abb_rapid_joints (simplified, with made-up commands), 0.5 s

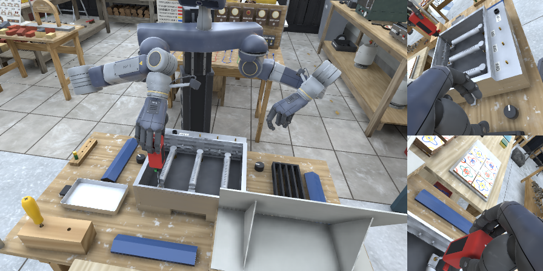R joints 48 100 -66 101 69 -102 66, 507 -226 274, -3 -3 -100, 94 -34 -2, 36, tips 16 21 124, 21 72 126, 3 72 125, -12 72 121, -28 68 109. L joints 62 79 -58 97 113 -100 -48, 399 222 223, 0 0 -100, 0 100 0, 35, tips 15 -22 124, 24 -72 125, 6 -72 125, -10 -40 66, -21 -39 59. Torso joints 517. Base. Camera 1106 -228 761, -77 18 -61, 20 98 4
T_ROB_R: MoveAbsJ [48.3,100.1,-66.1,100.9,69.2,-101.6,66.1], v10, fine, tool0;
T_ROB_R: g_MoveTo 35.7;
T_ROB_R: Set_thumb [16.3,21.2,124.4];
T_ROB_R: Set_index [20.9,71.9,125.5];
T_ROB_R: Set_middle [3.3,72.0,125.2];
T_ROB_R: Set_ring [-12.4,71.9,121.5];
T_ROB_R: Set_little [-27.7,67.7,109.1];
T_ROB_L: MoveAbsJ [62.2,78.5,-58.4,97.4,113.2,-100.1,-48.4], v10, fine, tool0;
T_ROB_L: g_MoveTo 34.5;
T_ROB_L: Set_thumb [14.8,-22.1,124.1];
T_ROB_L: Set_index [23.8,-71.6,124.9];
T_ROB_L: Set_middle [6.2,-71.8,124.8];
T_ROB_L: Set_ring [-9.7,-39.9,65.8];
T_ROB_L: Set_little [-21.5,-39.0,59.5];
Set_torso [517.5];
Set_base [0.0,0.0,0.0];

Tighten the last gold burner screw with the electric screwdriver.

T_ROB_R: MoveAbsJ [48.4,99.3,-66.7,101.2,68.4,-101.1,66.2], v10, fine, tool0;
T_ROB_R: g_MoveTo 21.1;
T_ROB_R: Set_thumb [15.2,58.3,110.4];
T_ROB_R: Set_index [20.4,50.1,119.4];
T_ROB_R: Set_middle [4.3,59.0,120.2];
T_ROB_R: Set_ring [-12.6,67.5,120.4];
T_ROB_R: Set_little [-27.6,68.4,109.0];
T_ROB_L: MoveAbsJ [62.0,78.6,-58.5,97.2,113.1,-100.1,-48.5], v10, fine, tool0;
T_ROB_L: g_MoveTo 34.7;
T_ROB_L: Set_thumb [14.9,-22.7,124.1];
T_ROB_L: Set_index [23.8,-71.6,124.8];
T_ROB_L: Set_middle [6.1,-71.8,124.8];
T_ROB_L: Set_ring [-9.8,-39.8,65.8];
T_ROB_L: Set_little [-21.1,-39.1,59.0];
Set_base [-0.3,-0.1,0.0];
